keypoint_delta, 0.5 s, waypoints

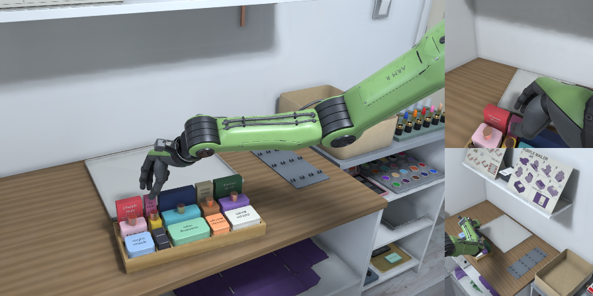R -159 541 782, -35 92 -15, -44 -2 90, 27, tips 14 26 124, 22 68 126, 4 69 125, -10 41 66. Base. Camera 662, 1 48 88, 100 -2 0

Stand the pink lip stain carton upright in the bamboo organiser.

R500476500499499504503500496t500499500i500500500m500499501r500499499 B500500500
